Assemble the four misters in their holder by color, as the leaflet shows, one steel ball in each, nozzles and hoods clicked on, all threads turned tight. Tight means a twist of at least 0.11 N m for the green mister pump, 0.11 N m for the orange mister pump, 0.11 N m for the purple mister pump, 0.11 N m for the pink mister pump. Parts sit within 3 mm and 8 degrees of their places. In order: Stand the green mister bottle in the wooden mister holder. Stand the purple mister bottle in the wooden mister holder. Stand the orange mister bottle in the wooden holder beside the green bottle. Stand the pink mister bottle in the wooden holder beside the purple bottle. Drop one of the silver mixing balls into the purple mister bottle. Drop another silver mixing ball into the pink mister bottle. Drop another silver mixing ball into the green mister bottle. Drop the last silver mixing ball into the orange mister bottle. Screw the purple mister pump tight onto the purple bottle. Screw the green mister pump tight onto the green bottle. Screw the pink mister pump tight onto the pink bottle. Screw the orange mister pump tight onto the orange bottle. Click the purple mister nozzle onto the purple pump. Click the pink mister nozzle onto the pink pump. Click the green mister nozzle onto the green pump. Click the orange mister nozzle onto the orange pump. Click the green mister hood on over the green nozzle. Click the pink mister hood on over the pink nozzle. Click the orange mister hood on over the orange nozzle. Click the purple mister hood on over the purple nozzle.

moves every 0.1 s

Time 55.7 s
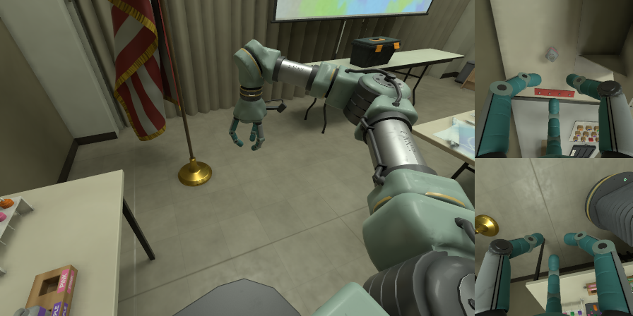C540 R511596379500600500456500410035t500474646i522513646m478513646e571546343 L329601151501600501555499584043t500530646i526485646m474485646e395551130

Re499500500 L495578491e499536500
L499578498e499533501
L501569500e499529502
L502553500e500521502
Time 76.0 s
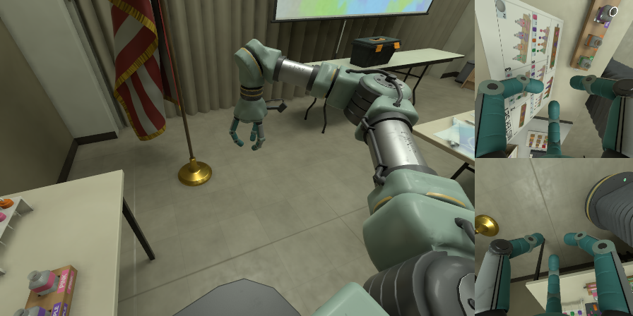C540 R511596378500600500456500410035t500474646i522513646m478513646e572546343 L366588223500600501538499592035t500532635i519489633m481489632e372554157

L489508413499479500500t500493498i496503500m504502500
L490508414499485500500t500495500i497501500m503502500
L490509414t500496500e556497440
L490509414t500494500e556496449
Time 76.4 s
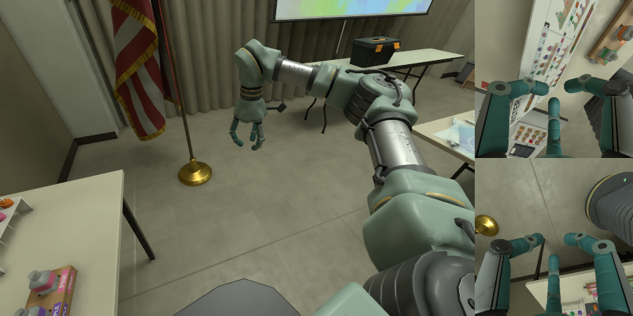C540 R511596378500600500456500410035t500474646i522513646m478513646e571546343 L362591195501600500519500598022t500524633i514491632m485492633e390552134

L490508413t500494500m501500500e555498456
L490508413t500494500
L490508413t500499499i499501499m502501499
L490509413t500498498i496503497m504503497e544492476
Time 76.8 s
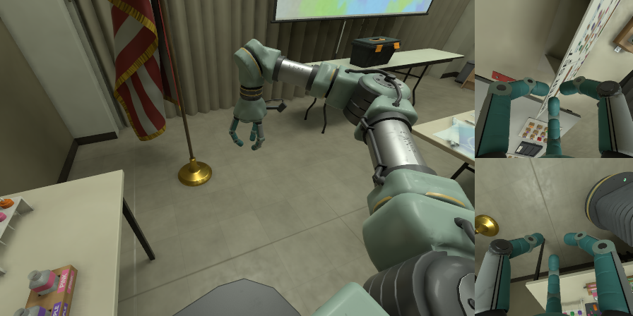C540 R511596379500600500456500410035t500474646i522513646m478513646e571546343 L358594168501600500518499598017t500518633i513492632m487492632e408551120

L490509413t500498500i501500500m499500500e537493482
L489508413m498499501e529494487
L489508413t500499501i502499502e522494491
L489508414m499499501e516494494
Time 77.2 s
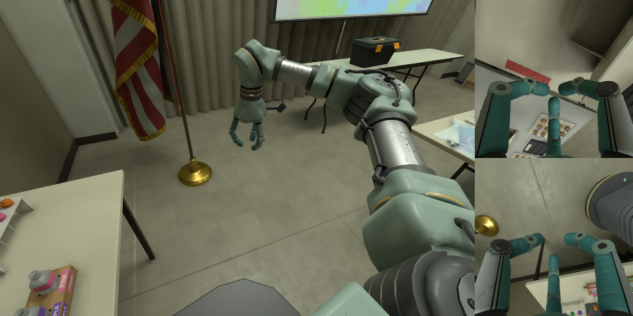C540 R511596379500600500456500410035t500474646i522513646m478513646e571546344 L354597140501600501519499598015t500516633i514492632m486492632e419549115

L490511414e508496497
L490515416e500501500
L491529423499500500500
L493545435
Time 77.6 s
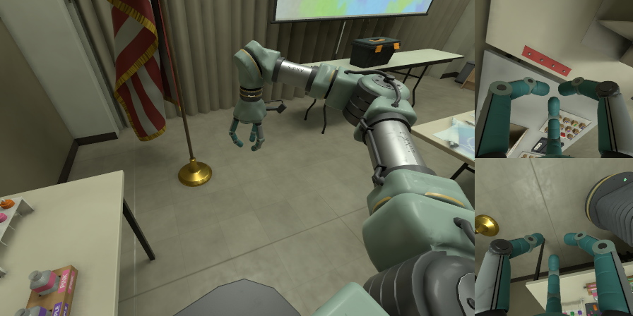C540 R511596379500600500456500410035t500474646i522513646m478513646e571547344 L351603112500600501518499598016t500516633i514492633m486492633e421549115

L495563455
L497575474e490546503
L498583490e494555505
L499585497e495558508
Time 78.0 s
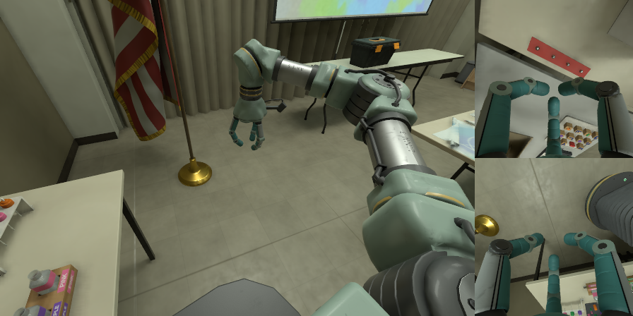C540 R511595379500600500456500410035t500474646i522513646m478513646e571546344 L350624100501600500518499598016t500516633i514492633m486492633e417561116

L500583500e494554511
L500579501e492550514
L501565501
L501546501
